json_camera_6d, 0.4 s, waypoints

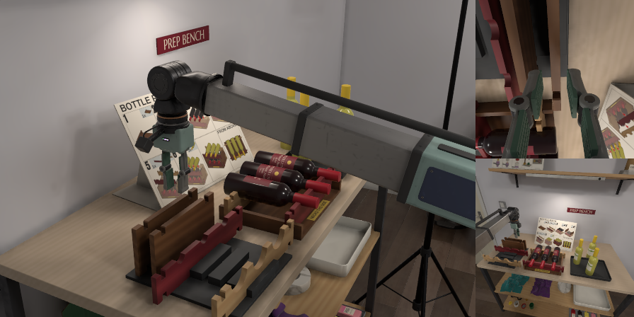R -134 54 1140, 0 92 38, -87 -18 45, 25. Camera 642, 0 -93 -38
{"arm": {"position": [-0.134, 0.054, 1.140], "rotation": [-0.489, 0.332, -0.806, -0.872, -0.185, 0.453], "gripper": 0.025}}

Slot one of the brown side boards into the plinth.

{"arm": {"position": [-0.134, 0.105, 1.162], "rotation": [-0.490, 0.331, -0.806, -0.872, -0.185, 0.454], "gripper": 0.025}}
